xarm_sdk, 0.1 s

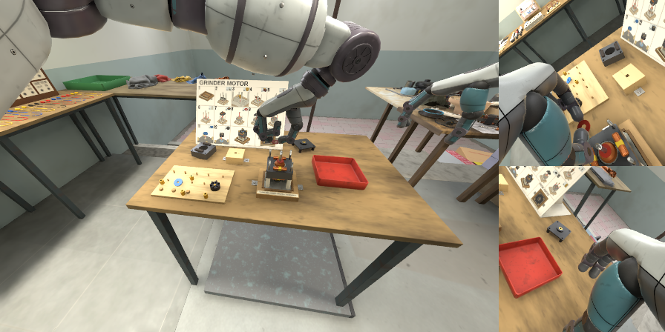R 724 -450 219, 0 1 -100, 88 48 0, 87, tips 21 4 153, 33 112 155, 9 112 155. L 691 -35 174, 0 0 -100, -10 -99 0, 5, tips 24 -39 134, 27 -73 135, 9 -55 81. Base. Head 4 38. Camera 264 6 418, 79 6 -61, 7 -100 0
right.set_servo_cartesian([723.7, -449.6, 219.4, 179.8, -0.4, 118.8])
right.set_gripper_position(623)
right.move_thumb(21.0, 4.4, 153.3)
right.move_index(33.5, 112.0, 154.9)
right.move_middle(9.3, 112.1, 154.5)
left.set_servo_cartesian([691.4, -34.6, 174.1, -180.0, -0.2, -5.9])
left.set_gripper_position(33)
left.move_thumb(24.2, -38.8, 133.5)
left.move_index(27.1, -72.9, 135.4)
left.move_middle(8.5, -54.8, 81.0)
base.move(0.0, 0.0, 0.0)
head.move(4.3, 37.9)

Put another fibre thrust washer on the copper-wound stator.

right.set_servo_cartesian([724.1, -448.9, 219.7, 179.8, -0.4, 118.9])
right.set_gripper_position(627)
right.move_thumb(21.2, 4.1, 153.3)
right.move_index(33.4, 112.3, 154.9)
right.move_middle(9.2, 112.3, 154.5)
left.set_servo_cartesian([691.0, -55.7, 167.0, -180.0, -0.2, -3.9])
left.set_gripper_position(0)
left.move_thumb(25.1, -43.5, 131.3)
left.move_index(27.8, -68.8, 133.6)
left.move_middle(8.5, -54.8, 80.9)
